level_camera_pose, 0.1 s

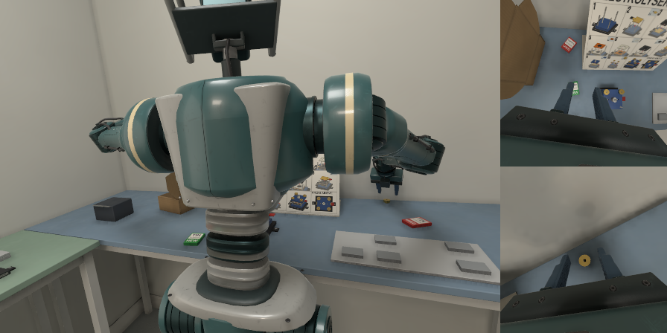R 551 365 1035, 33 81 48, 81 1 -58, 52. L -144 111 989, 25 88 39, 84 0 -54, 36. Base. Camera 419, -2 20 98, 100 8 0
R638591509533581548581501442052 L464528497525588539584500446036 B500500500

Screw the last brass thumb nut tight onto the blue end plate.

R638592509
